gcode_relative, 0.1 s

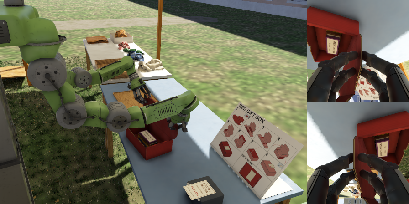R 645 -158 194, 18 54 -82, -96 26 -3, 3, tips 18 -11 147, 18 8 146, -18 10 147, -18 -8 147. L 640 150 195, 21 -54 -81, 95 32 3, 2, tips 18 11 148, 18 -7 147, -18 -10 148, -18 10 147. Base. Camera -2 -1006 848, 46 77 -45, 86 -50 3

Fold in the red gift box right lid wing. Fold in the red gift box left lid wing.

T1 G91 G1 X-5.7 Y2.9 Z0.1 A0.3 B0.2 C-8.1 S0.0
T1 M100 (thumb) 0.0 7.2 -3.5
T1 M100 (index) 0.0 -10.8 -5.5
T1 M100 (middle) 0.0 -10.7 -5.3
T1 M100 (ring) 0.0 7.9 -5.9
T2 G91 G1 X-5.1 Y-3.5 Z0.2 A-0.1 B0.0 C8.1 S0.0
T2 M100 (thumb) -0.1 -11.7 -6.5
T2 M100 (index) 0.0 15.4 -9.0
T2 M100 (middle) 0.0 12.2 -8.4
T2 M100 (ring) 0.0 -15.6 -9.0
